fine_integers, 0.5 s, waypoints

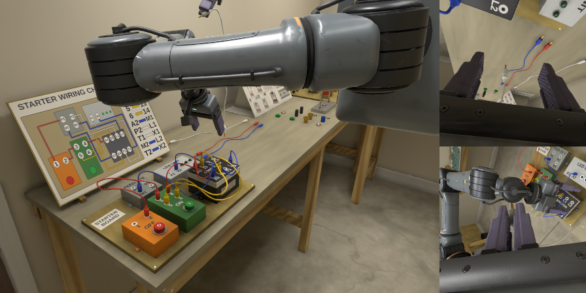R 487 -107 1322, 0 77 -64, 43 -58 -69, 10. L 452 -51 1001, 0 -50 -87, 100 0 0, 75. Base. Camera 33 709 1353, 40 -81 -43, -89 -45 0
48698,-10685,132198,-22255,-5007,-2358,1047,45232,-5095,100059,19214,19294,-5157,7527,0,0,0

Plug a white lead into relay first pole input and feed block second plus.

48700,-10686,132204,-22255,-5007,-2357,33,45233,-5095,100060,19213,19294,-5156,7527,0,5,1
